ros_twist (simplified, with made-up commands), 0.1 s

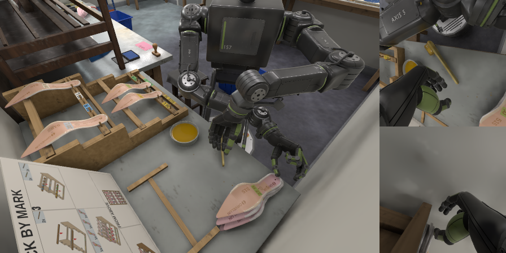R 574 218 832, 96 -2 -27, 4 99 9, 40, tips 15 19 124, 24 74 125, 7 74 125, -10 40 66, -22 39 60. L 560 7 889, 66 -7 -74, 72 34 61, 24, tips 15 -27 125, 21 -67 126, 4 -67 125, -13 -67 122, -27 -70 110. Base. Camera 924 -16 1387, -65 -16 -75, -23 97 -1

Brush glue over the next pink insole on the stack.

right_twist: {linear: {x: 0.000, y: 0.000, z: 0.000}, angular: {x: 0.00, y: 0.00, z: 0.00}}
right_gripper: {position: 0.040}
right_thumb: {thumb_x: 0.000, thumb_y: 0.000, thumb_z: 0.000}
right_index: {index_x: 0.000, index_y: 0.000, index_z: 0.000}
right_middle: {middle_x: 0.000, middle_y: 0.000, middle_z: 0.000}
right_ring: {ring_x: 0.000, ring_y: 0.000, ring_z: 0.000}
right_little: {little_x: 0.000, little_y: 0.000, little_z: 0.000}
left_twist: {linear: {x: -0.023, y: 0.000, z: -0.010}, angular: {x: -0.30, y: 0.32, z: 0.61}}
left_gripper: {position: 0.025}
left_thumb: {thumb_x: 0.000, thumb_y: 0.000, thumb_z: 0.000}
left_index: {index_x: 0.000, index_y: 0.000, index_z: 0.000}
left_middle: {middle_x: 0.000, middle_y: 0.000, middle_z: 0.000}
left_ring: {ring_x: 0.000, ring_y: 0.000, ring_z: 0.000}
left_little: {little_x: 0.000, little_y: 0.000, little_z: 0.000}
cmd_vel: {linear: {x: 0.000, y: 0.000}, angular: {z: 0.00}}
